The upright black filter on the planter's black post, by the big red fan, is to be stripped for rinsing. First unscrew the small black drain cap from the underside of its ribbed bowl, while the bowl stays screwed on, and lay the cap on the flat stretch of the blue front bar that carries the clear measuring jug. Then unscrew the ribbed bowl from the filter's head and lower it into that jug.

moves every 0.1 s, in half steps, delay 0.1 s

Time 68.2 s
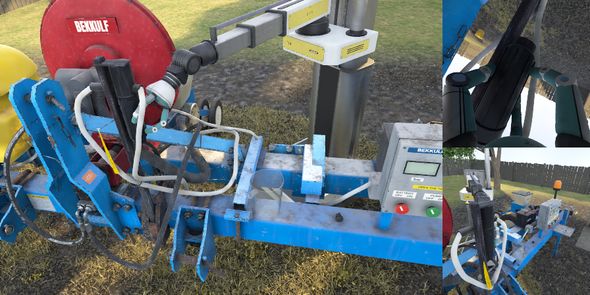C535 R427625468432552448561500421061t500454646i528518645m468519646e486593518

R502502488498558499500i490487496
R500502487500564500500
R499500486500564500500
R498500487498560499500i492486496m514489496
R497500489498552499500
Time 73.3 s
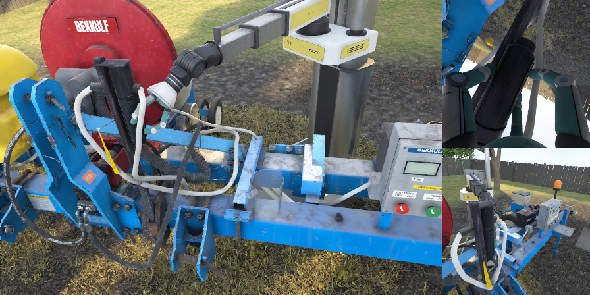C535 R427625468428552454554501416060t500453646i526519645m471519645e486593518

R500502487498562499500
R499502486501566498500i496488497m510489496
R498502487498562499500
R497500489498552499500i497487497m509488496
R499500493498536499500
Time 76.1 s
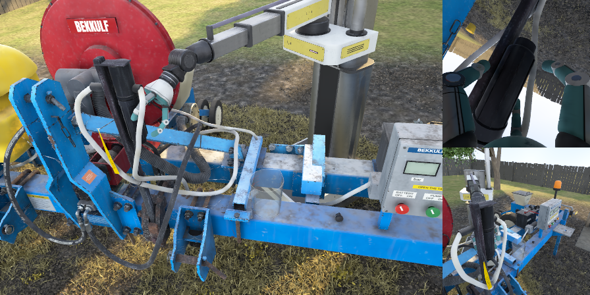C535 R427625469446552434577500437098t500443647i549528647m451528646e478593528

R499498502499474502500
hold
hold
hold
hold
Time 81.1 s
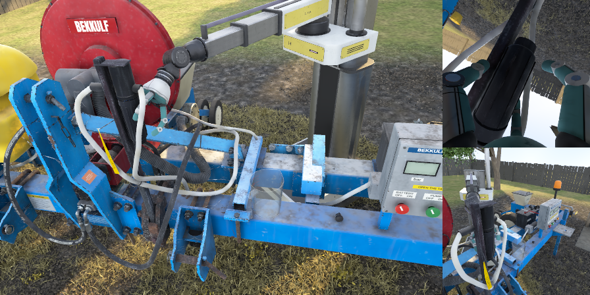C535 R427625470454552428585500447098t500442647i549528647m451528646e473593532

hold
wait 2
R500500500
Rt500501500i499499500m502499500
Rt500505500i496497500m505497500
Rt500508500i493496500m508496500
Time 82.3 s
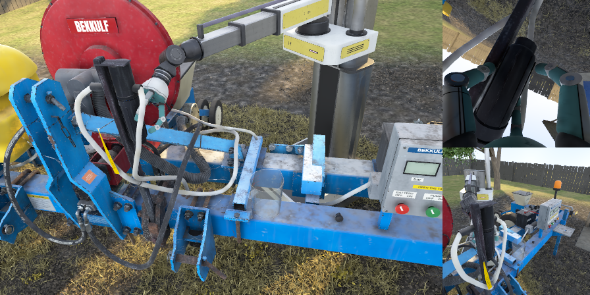C535 R427625470458552425587500451074t500452647i538521647m462522647e471593533

R500500496500504500500t500505500i499500500m501499500
R502502492500516500500t500505499i494496498m508494498
R504502488501528498500t500509498i487492496m517489496
R506502489498538499500t500514497i482490494m520487494
R505500491498544499500t500516496i485491495m515491495
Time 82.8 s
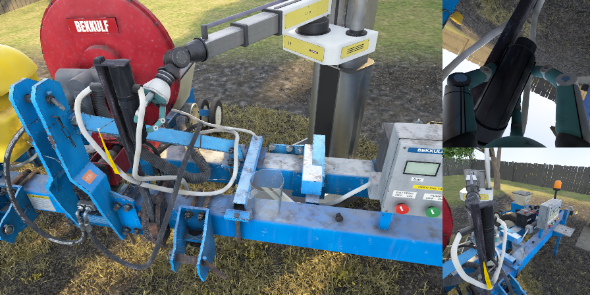C535 R427625469447552433579500438063t500454647i530518646m468520646e478594527

R504502488501548498500t500519496i485489495m515490495
R504500488501552498500t500518496i487488495
R502500488498556499500i489488495
R503502486498560499500
R500502487498562499500i490487495m514489495
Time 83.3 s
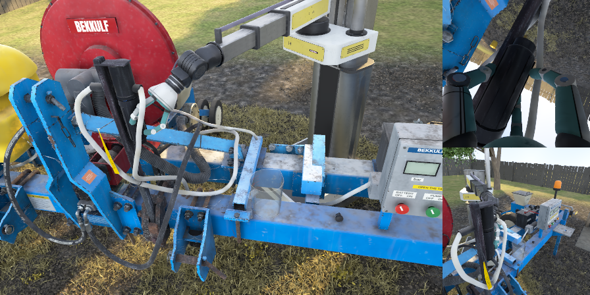C535 R426626468423552463544500410061t500455647i527519645m469519646e489593508

R499502486498564499500
R498500487499560502500i491486496m513488495
R498500490499550502500
R500502491497534501500i491485496
hold
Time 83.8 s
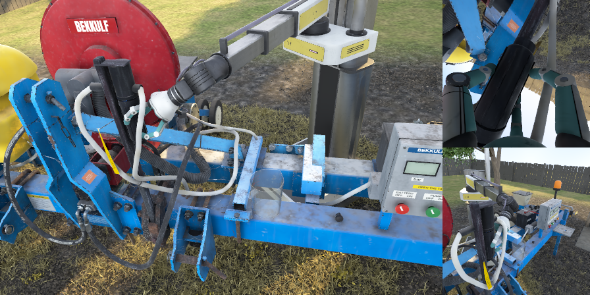C535 R425625466415552503496501400060t500454647i527518645m469519646e490593485

R504500497500506500500i492485496
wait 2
Ri493484496m512488496
R504500497500502500500t500509498i495494498m506494498
Rt500501500i499500500m501500500
R504500497500500500500t500499500i501500500m499500500
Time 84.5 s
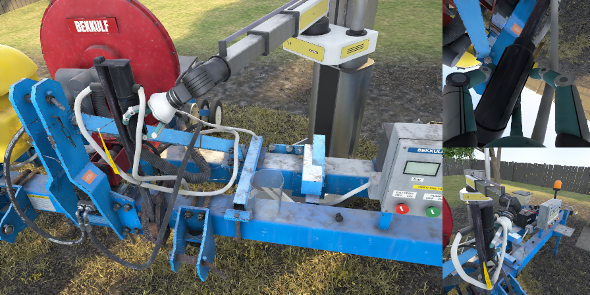C535 R425625466415552506493500400061t500454646i527518645m469519646e490593484

Ri501501500m499500500
R504500497500498500500t500499500i502501500
Rt500499500i502501500m500500499
R504498500500490500500t500495500i505503500m496502499
R504498500502476501500t500491500i512505501m489506500
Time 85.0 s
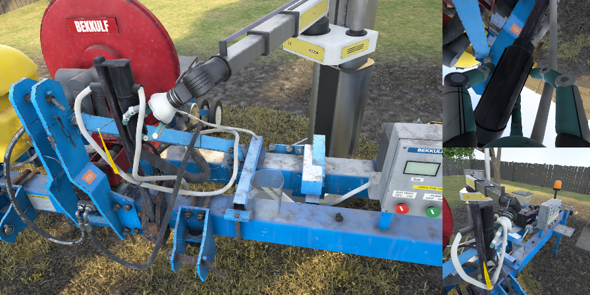C535 R425626466415552503496500400067t500450647i529520645m466520646e491593486

R506498506502460501500t500488500i517508501m484509500
R506498510500446500500i517507501m481511499
R504500514499440502500t500496500m489506499
R501498514499438502500m497501500
R500498513500440500500t500502500m502498501
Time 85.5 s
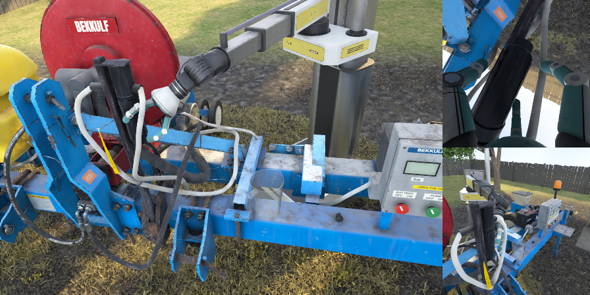C535 R427626467420552469536500407101t500439647i548528647m448530646e491594504

R500496513500444500500t500503500m503498501
R499498511500448500500t500503500
R497500510500450500500
R496500507500450500500
R496500507500454500500t500501500
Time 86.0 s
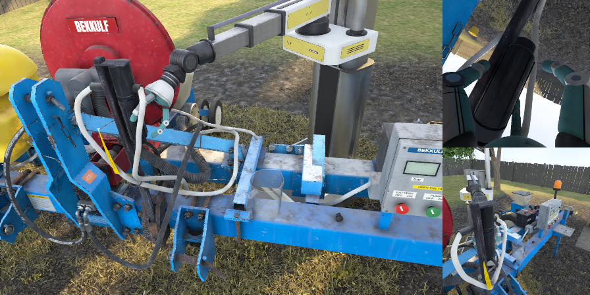C535 R427626469447552434578500437098t500442647i549528647m450528647e477593528

R497498505499462502500
R501498503497476501500
hold
hold
R500500500
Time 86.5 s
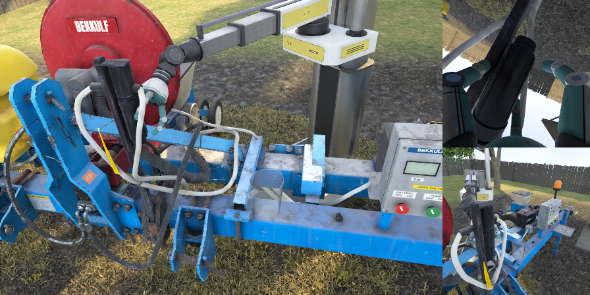C535 R427625470460551424588500453098t500443647i549528647m450528647e470594534

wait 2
Rt500503500i497498500m503499500
Rt500507500i494497500m506497500
R500500500500502500500t500510500i491495500m509495500
Rt500510500i490494500m510494500
R501500498500502500500t500509500i490494500m510494500
Rt500510500i490494500m510494500
R500500496500502500500t500512500i496497500m504498500
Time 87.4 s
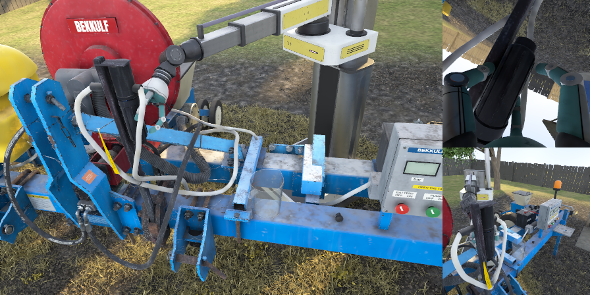C535 R427625470458552425587500451073t500452647i537521647m462522647e471594534

R500500496500506500500t500508500i496497500m500500499
R502502492501516498500t500504499i495497499m507495499
R506502489501528498500t500509498i487493496m515490496
R505500487500540500500t500514497i482489494m521486494
R504500488500546500500t500516496i483490494m517489494
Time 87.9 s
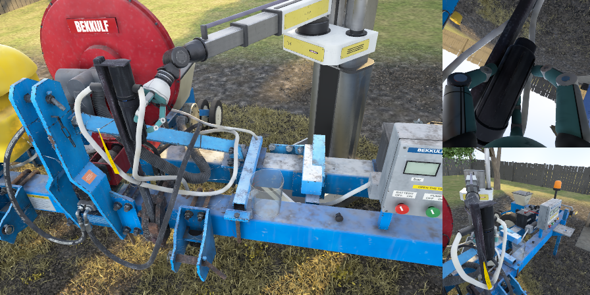C535 R427626470447552433579500438064t500454647i531519646m467520646e478594527

R505500487501548498500i485490495m514490495
R503500486501550498500i486490495
R501500485498554499500t500516497i488490496
R501502485497560501500
R499502486497562501500i490489496m512489496
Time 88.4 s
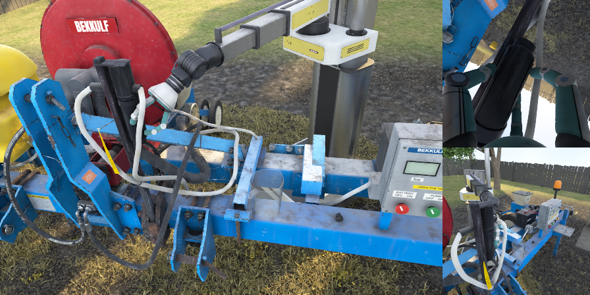C535 R427626468424553463544500410062t500454646i528518646m469519646e489593508

R497500485500564500500
R496500486498560499500
R497500489497550501500i492487496
R497500492497534501500
hold
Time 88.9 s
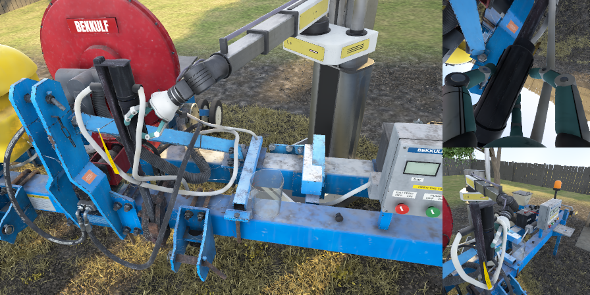C535 R426626467415553501499501400061t500454646i528518645m469519646e491593487

Ri493487496m511488495
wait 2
R502500496t500508499i496494499m505494498
Rt500501500i499500500m501500500
Rt500499500i501500500m499500500
Ri501501500m499500500
R502500496501498503500t500499500i502501500m499500500
R503500499502494501500t500499500i502501500
R504500500500482500500t500495500i505503500m496502500
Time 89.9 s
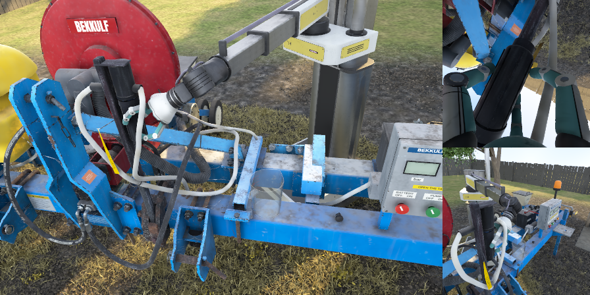C535 R425626466415552505494500400065t500451646i529519645m467520646e491594485

R504498505500468500500t500491500i512506501m488507500
R504496509500454500500t500487500i517508501m484509500
R503498511500444500500t500491500i516507501
R502498513500438500500t500496500m493504500
R502498513499438502500t500501500
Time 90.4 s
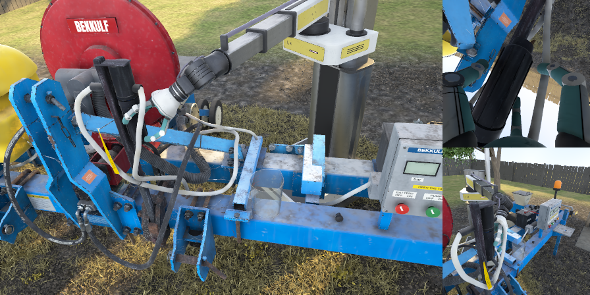C535 R427626467419553474530500405097t500438646i545527647m452528647e490593506

R501498512499442502500t500503500
R498498512499446502500t500504500
R496500512500448500500
R497500510500450500500t500502500
R498500508500454500500
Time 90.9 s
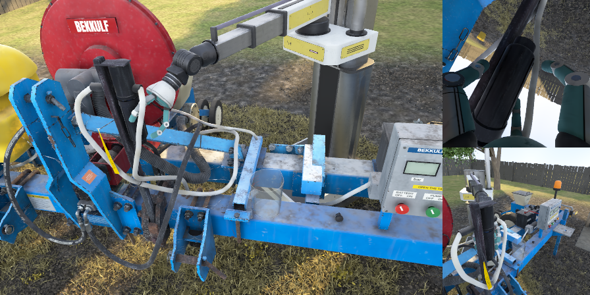C535 R427626469441553438572500431098t500442646i548528647m451529647e479593527

R499498506500458500500t500501500
R498498504499468502500
hold
R501500498500494500500
hold
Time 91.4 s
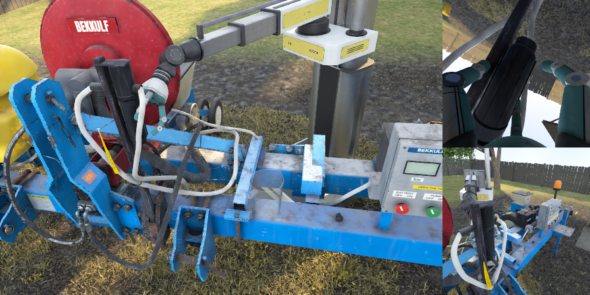C535 R427626470459552425588500452097t500443646i548528647m451529647e470593533

hold
hold
hold
Rt500502500i498499500m501499500
R500500500500502500500t500505500i495497500m504497500
Rt500509500i492496500m507496500
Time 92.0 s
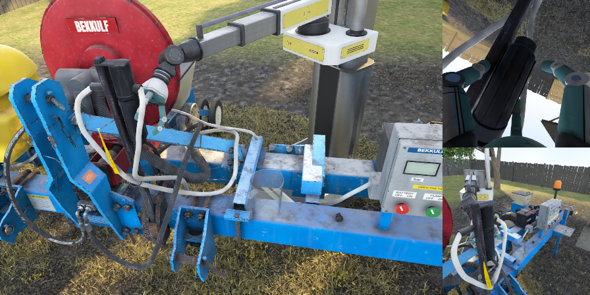C535 R427626470460552425588500453096t500443646i548528647m451528647e470593533

Rt500511500i491495500m509495500
Rt500510500i490494500m510494500
R501500498500502500500t500510500i490494500m510494500
R502500496500504500500t500511500i496497500m510494500
R503500495500506500500t500508500i496497500m505497500
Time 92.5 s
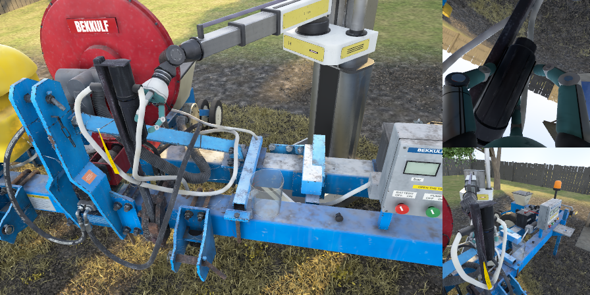C535 R427626470458552426587500451070t500454647i535520647m463521647e471593533

R504500493500516500500t500503499i497498499m503498499
R505502491501528498500t500508498i490494497m510493497
R506502489501538498500t500514497i483491495m516489495
R504502488500546500500t500517496i484491495m515489495
R504500488498550499500t500520496i487491496m514488495
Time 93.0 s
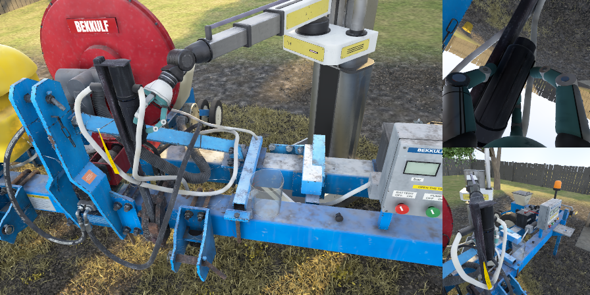C535 R427626469440553440571500429060t500454647i527518645m470519646e481593524

R504500488498552499500t500519496i491490497
R502502488500554500500t500518497i493489497m511488496
R501502485500558500500i494489497
R500502487498562499500i495488497m510487495
R499502486498564499500
